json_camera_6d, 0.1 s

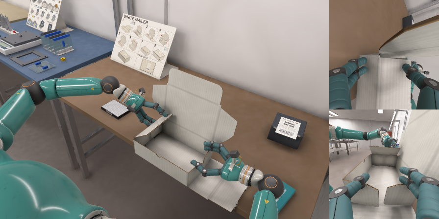R 128 157 852, -79 -30 54, 60 -57 56, 67, tips 0 -42 146, 12 43 147, -12 42 147. L -25 39 1003, 80 57 20, 49 -40 -78, 78, tips 0 50 145, 12 -46 147, -12 -46 146. Base. Camera 1577, 1 -80 -60
{"right": {"position": [0.128, 0.157, 0.852], "rotation": [-0.138, -0.768, -0.626, 0.601, -0.567, 0.563], "gripper": 0.067, "thumb": [0.000, -0.042, 0.146], "index": [0.012, 0.043, 0.147], "middle": [-0.012, 0.042, 0.147]}, "left": {"position": [-0.025, 0.039, 1.003], "rotation": [0.362, -0.718, 0.595, 0.485, -0.400, -0.777], "gripper": 0.078, "thumb": [0.000, 0.050, 0.145], "index": [0.012, -0.046, 0.147], "middle": [-0.012, -0.046, 0.146]}, "base": [0.000, 0.000, 0.000]}

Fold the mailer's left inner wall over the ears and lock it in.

{"right": {"position": [0.128, 0.164, 0.858], "rotation": [-0.125, -0.781, -0.611, 0.600, -0.550, 0.581], "gripper": 0.068, "thumb": [0.000, -0.043, 0.146], "index": [0.012, 0.042, 0.147], "middle": [-0.012, 0.042, 0.147]}, "left": {"position": [-0.019, 0.046, 1.004], "rotation": [0.392, -0.735, 0.554, 0.579, -0.270, -0.769], "gripper": 0.066, "thumb": [0.000, 0.041, 0.145], "index": [0.012, -0.040, 0.147], "middle": [-0.012, -0.040, 0.146]}, "base": [0.000, 0.000, 0.000]}
